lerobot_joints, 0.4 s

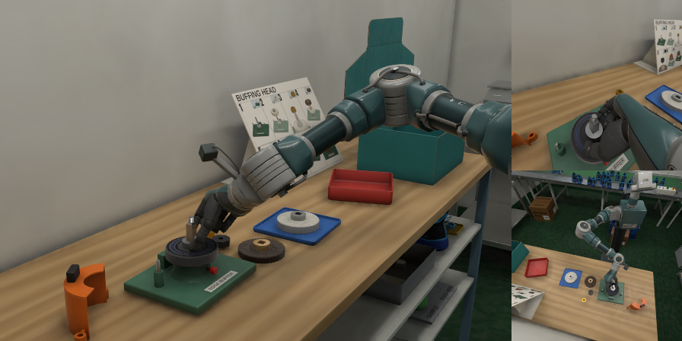R joints 100 42 -114 105 -139 73 -32, 646 -151 94, 47 30 -83, 52 -85 0, 29, tips 15 16 124, 15 78 125, 6 43 74, -10 40 66, -21 39 60. Torso joints 665. Base. Camera 160 743 538, 36 -89 -29, -93 -38 1
{"j1.pos": 99.8, "j2.pos": 42.1, "j3.pos": -114.3, "j4.pos": 105.4, "j5.pos": -138.7, "j6.pos": 72.6, "j7.pos": -31.6, "grip.pos": 30, "thumb_x.pos": 14.7, "thumb_y.pos": 16.1, "thumb_z.pos": 124.2, "index_x.pos": 14.9, "index_y.pos": 77.6, "index_z.pos": 125.4, "middle_x.pos": 6.2, "middle_y.pos": 43.1, "middle_z.pos": 74.3, "ring_x.pos": -9.8, "ring_y.pos": 39.9, "ring_z.pos": 66.0, "little_x.pos": -21.5, "little_y.pos": 38.6, "little_z.pos": 59.9, "t1.pos": 665.0, "forward.pos": 0.0, "left.pos": 0.0, "turn_left.pos": 0.0}

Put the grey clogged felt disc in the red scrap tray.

{"j1.pos": 99.5, "j2.pos": 42.1, "j3.pos": -114.4, "j4.pos": 105.5, "j5.pos": -139.1, "j6.pos": 72.5, "j7.pos": -31.2, "grip.pos": 25, "thumb_x.pos": 14.7, "thumb_y.pos": 20.1, "thumb_z.pos": 124.2, "index_x.pos": 14.9, "index_y.pos": 73.6, "index_z.pos": 125.4, "middle_x.pos": 6.2, "middle_y.pos": 43.3, "middle_z.pos": 73.6, "ring_x.pos": -9.8, "ring_y.pos": 39.9, "ring_z.pos": 65.9, "little_x.pos": -21.1, "little_y.pos": 39.1, "little_z.pos": 59.5, "t1.pos": 665.1, "forward.pos": 0.0, "left.pos": 0.0, "turn_left.pos": 0.0}
